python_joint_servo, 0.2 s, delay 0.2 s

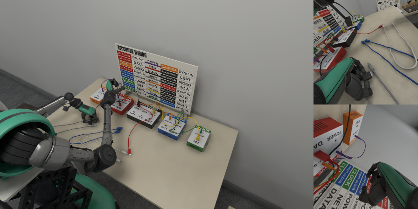R joints 32 25 -45 90 -2 -17 -45, 644 -49 190, 98 -14 -17, 14 99 1, 15, tips 17 26 106, 17 69 108, 6 44 74, -10 40 66, -21 39 59. L joints 11 12 -20 92 48 -75 -39, 405 44 -5, -21 -12 -97, -49 87 0, 11, tips 18 -28 106, 18 -65 108, 6 -43 74, -10 -40 66, -21 -39 59. Torso joints 319. Base. Camera -28 -717 917, 61 36 -70, 50 -86 -1
right.servo_j([0.566, 0.428, -0.779, 1.569, -0.030, -0.292, -0.777])
right.gripper.move(0.015)
right.move_thumb(0.017, 0.026, 0.106)
right.move_index(0.017, 0.069, 0.108)
right.move_middle(0.006, 0.044, 0.074)
right.move_ring(-0.010, 0.040, 0.066)
right.move_little(-0.021, 0.039, 0.059)
left.servo_j([0.199, 0.212, -0.353, 1.600, 0.837, -1.301, -0.676])
left.gripper.move(0.011)
left.move_thumb(0.018, -0.028, 0.106)
left.move_index(0.018, -0.065, 0.108)
left.move_middle(0.006, -0.043, 0.074)
left.move_ring(-0.010, -0.040, 0.066)
left.move_little(-0.021, -0.039, 0.059)
torso.move(0.319)
base.move(0.000, 0.000, 0.000)

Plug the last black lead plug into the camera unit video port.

right.move_thumb(0.017, 0.025, 0.107)
right.move_index(0.017, 0.068, 0.108)
left.servo_j([0.200, 0.215, -0.352, 1.613, 0.838, -1.312, -0.666])
left.gripper.move(0.006)
left.move_thumb(0.017, -0.030, 0.106)
left.move_index(0.018, -0.060, 0.108)
